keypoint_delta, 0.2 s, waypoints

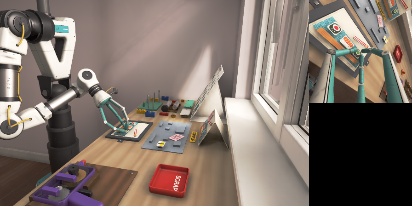R -135 364 890, 63 73 -27, -1 -34 -94, 16, tips 0 -18 199, 8 4 197, -12 11 199. Base. Camera 395, 0 27 96, 100 1 0

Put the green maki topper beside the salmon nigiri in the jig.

R500503500499495485500505515t500508498i496498499m508492497 B500500500
